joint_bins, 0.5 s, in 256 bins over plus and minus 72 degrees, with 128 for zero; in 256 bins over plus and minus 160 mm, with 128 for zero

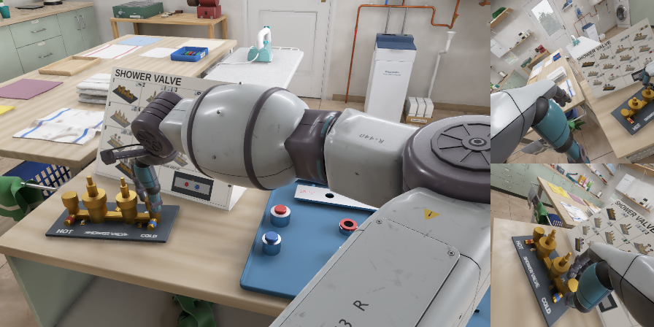R joints 144 38 -105 109 80 -51 37, 750 3 73, 0 0 -100, 76 65 0, 30, tips 21 33 153, 34 83 155, 9 83 155. L joints 132 67 -57 113 81 -98 42, 673 349 315, 0 0 -100, -100 0 0, 119, tips 21 14 152, 30 -130 154, 6 -130 154. Torso joints 273. Camera 165 -341 547, 84 19 -51, 22 -98 -1

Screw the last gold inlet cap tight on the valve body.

130 127 126 131 118 122 150 17 129 141 125 127 120 126 127 121 126 128 128 128 128 128 128 128 255 128 128 128 128 128 128 128 128 128 128
